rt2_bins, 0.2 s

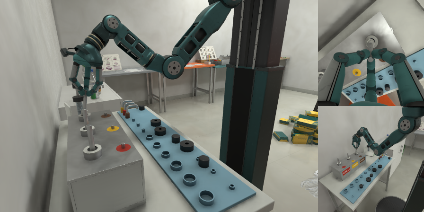R 631 -63 233, 23 -3 -97, -89 -41 -20, 5, tips 0 -11 151, 9 5 152, -10 6 151. Base. Camera 661 612 376, -40 -86 -31, -90 43 -4

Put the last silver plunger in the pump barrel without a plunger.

0 125 128 128 128 128 128 238 128 128 128 128 128 128 128 128 128 128 128 128
